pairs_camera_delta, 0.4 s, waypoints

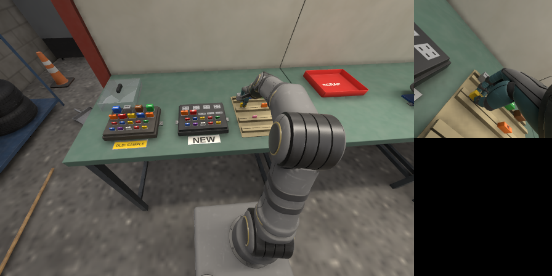R 170 -162 719, -1 54 84, -8 -84 54, 4, tips 13 31 104, 20 47 105, 5 47 105. Base. Camera 505, 0 -62 -78

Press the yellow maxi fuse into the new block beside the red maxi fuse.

position x=-47 y=-22 z=-53 grip=-4 thumb thumb_x=+2 thumb_y=+20 thumb_z=-8 index index_x=-2 index_y=-10 index_z=-4 middle middle_x=-1 middle_y=-9 middle_z=-5 | base forward=+0 left=+0 turn_left=+0.0
